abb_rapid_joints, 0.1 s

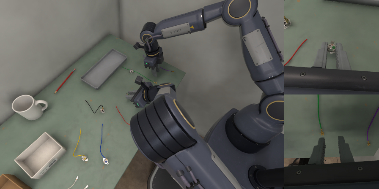R joints 11 56 16 71 145 -77 13, 525 -234 907, -31 -3 -95, 8 -100 0, 24. L joints -17 65 20 98 63 -54 122, 562 -43 903, 71 3 -70, 4 -100 -1, 15. Torso joints 570. Camera 359 269 1548, 21 -47 -86, -84 -53 8
T_ROB_R: MoveAbsJ [11.2,56.3,15.9,70.7,145.0,-77.1,13.4], vmax, fine, tool0;
T_ROB_R: g_MoveTo 24.1;
T_ROB_L: MoveAbsJ [-17.3,65.5,19.6,98.2,63.0,-54.1,121.6], vmax, fine, tool0;
T_ROB_L: g_MoveTo 14.9;
Set_torso [570.0];

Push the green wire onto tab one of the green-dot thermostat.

T_ROB_R: MoveAbsJ [10.2,56.1,16.1,73.8,145.1,-75.2,16.1], vmax, fine, tool0;
T_ROB_L: MoveAbsJ [-9.8,60.0,18.7,102.8,53.8,-39.2,112.9], vmax, fine, tool0;
T_ROB_L: g_MoveTo 0.0;
